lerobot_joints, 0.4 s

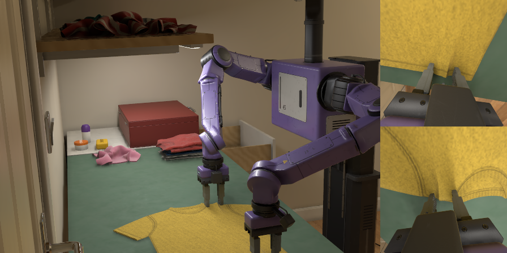R joints 112 -10 40 88 -41 -49 -5, 436 43 794, 0 0 -100, 100 -1 0, 37. L joints 99 80 55 100 -72 -76 -48, 439 448 795, 0 0 -100, -100 0 0, 44. Torso joints 736. Base. Camera 921 1479 1398, -27 -94 -22, -96 28 -4
{"right_j1.pos": 112.5, "right_j2.pos": -10.4, "right_j3.pos": 40.0, "right_j4.pos": 88.3, "right_j5.pos": -41.0, "right_j6.pos": -48.9, "right_j7.pos": -5.2, "right_grip.pos": 40, "left_j1.pos": 99.5, "left_j2.pos": 79.8, "left_j3.pos": 55.1, "left_j4.pos": 100.2, "left_j5.pos": -71.7, "left_j6.pos": -76.0, "left_j7.pos": -48.3, "left_grip.pos": 46, "t1.pos": 735.8, "forward.pos": 0.0, "left.pos": 0.0, "turn_left.pos": 0.0}

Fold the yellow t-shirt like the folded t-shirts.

{"right_j1.pos": 111.2, "right_j2.pos": -10.7, "right_j3.pos": 39.9, "right_j4.pos": 86.3, "right_j5.pos": -40.2, "right_j6.pos": -50.2, "right_j7.pos": -6.0, "right_grip.pos": 32, "left_j1.pos": 98.9, "left_j2.pos": 77.9, "left_j3.pos": 55.0, "left_j4.pos": 98.1, "left_j5.pos": -71.0, "left_j6.pos": -75.0, "left_j7.pos": -49.2, "left_grip.pos": 40, "t1.pos": 735.2, "forward.pos": 0.0, "left.pos": 0.0, "turn_left.pos": 0.0}
